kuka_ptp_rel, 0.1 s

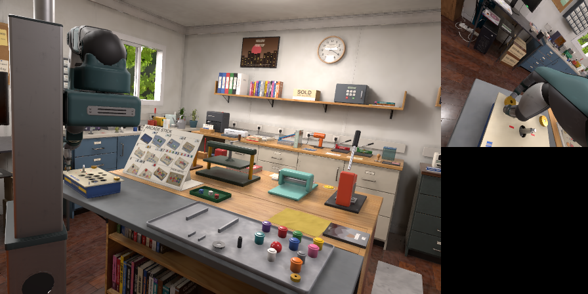R joints -89 73 87 -16 0, 59 609 82, 0 0 -100, 2 100 0, 8, tips 15 30 124, 15 63 125, 7 44 63. Torso joints 860. Base. Camera -138 -836 452, 58 80 -16, 82 -57 9

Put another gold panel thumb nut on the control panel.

GRIP(0.0)
